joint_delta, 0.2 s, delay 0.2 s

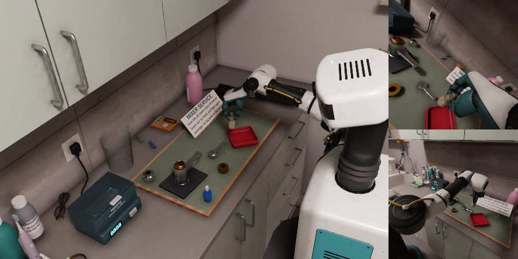R joints 14 68 82 76 -60 -14, 475 -597 169, 8 1 -100, 99 7 8, 7, tips 15 33 124, 25 57 126, 6 52 124, -10 44 55, -22 42 51. Torso joints 448. Base. Camera -8 564 1022, 40 -71 -59, -89 -45 -7

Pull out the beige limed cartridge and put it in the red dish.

R492490389488557478493t502517494i496484493m500498499r500500500l500500500 B500500500
